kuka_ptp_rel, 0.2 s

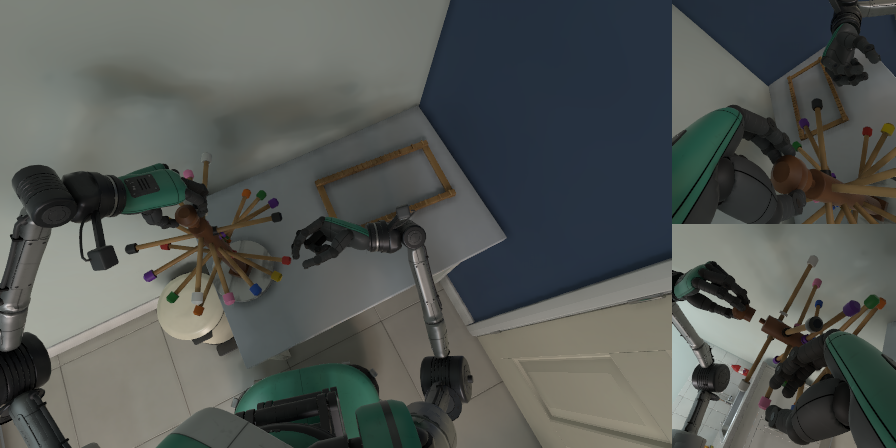R joints 22 31 2 109 121 -76 39, 415 -124 347, -53 84 12, 84 54 -6, 14, tips 15 32 125, 24 61 126, 6 61 125, -10 40 66, -21 39 59. L joints 101 33 -53 87 98 -91 -10, 503 60 440, 2 -1 -100, -38 92 -2, 32, tips 15 -24 124, 24 -70 125, 6 -71 125, -10 -43 56, -22 -42 51. Torso joints 239. Base. Camera 207 -155 1079, 33 -6 -94, -20 -98 -1

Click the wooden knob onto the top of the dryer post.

L: PTP_REL {A1 -0.15, A2 0.06, A3 -0.02, A4 0.14, A5 -0.06, A6 0.11, A7 0.00}
L: GRIP(16.2)
